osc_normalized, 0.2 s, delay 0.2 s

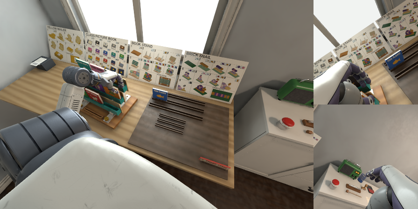R 501 -405 380, 53 0 -85, 85 0 53, 96, tips 15 -12 123, 21 106 124, 4 106 125, -13 107 122, -28 104 102. L 372 490 272, 19 -9 -98, -96 -23 -17, 25, tips 15 -27 124, 23 -67 126, 6 -67 125, -10 -40 66, -21 -39 59. Base. Head 37 52. Camera 110 44 753, 49 36 -79, 60 -80 0

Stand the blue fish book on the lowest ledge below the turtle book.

[0.000, 0.000, 0.000, 0.000, 0.000, 0.000, -1.00, 0.000, 0.000, 0.000, 0.000, 0.000, 0.000, 0.000, 0.000, 0.000, 0.000, 0.000, 0.000, 0.000, 0.000, 0.000, 0.235, -0.169, -0.035, 0.045, 0.008, 0.028, 0.48, 0.000, 0.000, 0.000, 0.000, 0.000, 0.000, 0.000, 0.000, 0.000, 0.000, 0.000, 0.000, 0.000, 0.000, 0.000, 0.000, 0.000, 0.000, 0.000, 0.000]
